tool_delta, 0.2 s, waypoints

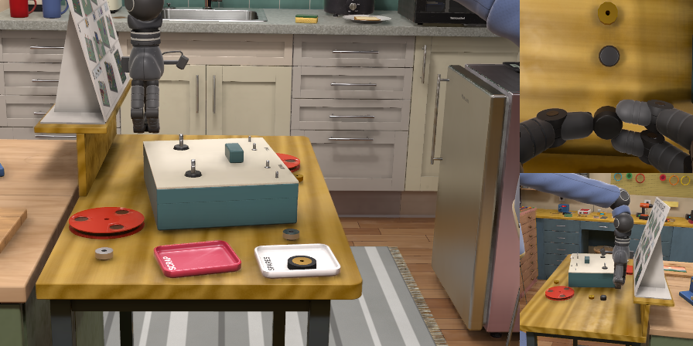R -222 440 1747, 2 100 0, 3 0 -100, 17, tips 0 -22 158, 15 18 160, -15 16 160. Base. Camera 512, 1 29 96, 100 -2 0

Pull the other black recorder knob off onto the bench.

R500500542500499499485t500504498i500494497m500496498 B500500500
